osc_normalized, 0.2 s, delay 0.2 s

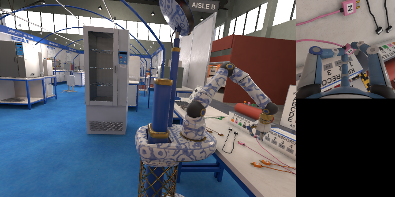R 523 5 927, 26 38 -89, 44 77 46, 17, tips 0 -11 133, 23 10 147, -13 4 144. Base. Camera -327 -796 1325, 11 97 -20, 99 -10 6

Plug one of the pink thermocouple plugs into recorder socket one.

[0.023, 0.045, -0.004, 0.002, 0.001, -0.214, 0.96, 0.000, 0.000, 0.000, 0.000, 0.000, 0.000, 0.000, 0.000, 0.000, 0.000, 0.000, 0.000]
